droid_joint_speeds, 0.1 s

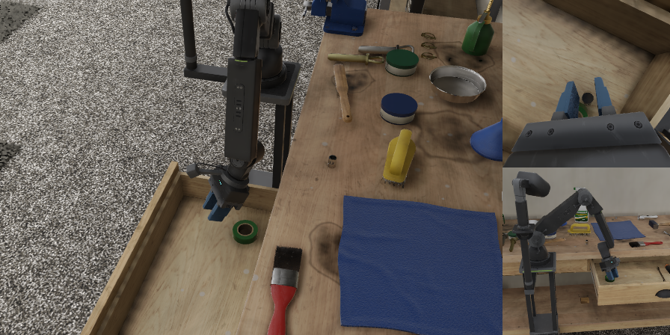R joints -6 47 109 107 -27 128, 418 -22 70, 29 -41 -86, -82 -58 0, 29. Camera 1212 266 1009, -70 -17 -69, -24 97 0

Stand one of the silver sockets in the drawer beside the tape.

[0.00, 0.04, -0.01, -0.06, 0.01, 0.06, 1.00]
